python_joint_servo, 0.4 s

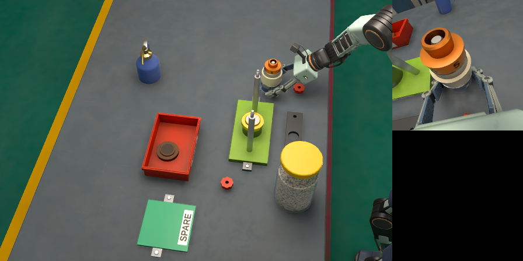R joints 19 51 -24 105 108 46 -134, 605 -266 24, 70 10 -71, 14 -99 -1, 74. Torso joints 438. Camera 444 967 1416, 21 -56 -80, -95 -30 -4
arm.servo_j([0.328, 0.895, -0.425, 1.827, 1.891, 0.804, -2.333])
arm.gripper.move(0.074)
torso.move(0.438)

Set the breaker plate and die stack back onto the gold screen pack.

arm.servo_j([0.327, 0.889, -0.426, 1.829, 1.887, 0.804, -2.330])
arm.gripper.move(0.064)
